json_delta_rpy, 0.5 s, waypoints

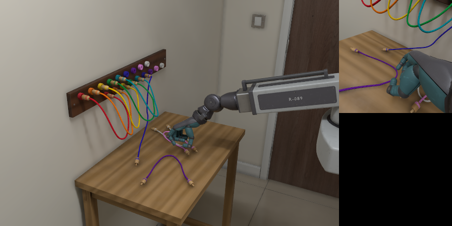R 650 106 62, 0 35 -94, 100 3 1, 12, tips 17 26 104, 17 69 106, 6 36 86, -8 31 78, -18 32 70. Base. Camera 188 1267 784, 36 -83 -42, -91 -40 1

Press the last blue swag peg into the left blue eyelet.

{"arm": {"position": {"x": 14.4, "y": 9.5, "z": -32.3}, "rotation": {"roll": 0.4, "pitch": -1.9, "yaw": 10.2}, "grip": 0.12, "thumb": {"thumb_x": -0.1, "thumb_y": -0.1, "thumb_z": 0.0}, "index": {"index_x": 0.6, "index_y": -0.1, "index_z": 0.0}, "middle": {"middle_x": -0.1, "middle_y": 0.3, "middle_z": -0.8}, "ring": {"ring_x": 0.0, "ring_y": -0.1, "ring_z": -0.3}, "little": {"little_x": 0.2, "little_y": 0.6, "little_z": -0.6}}, "base": {"forward": 0.3, "left": -0.1, "turn_left": 0.0}}
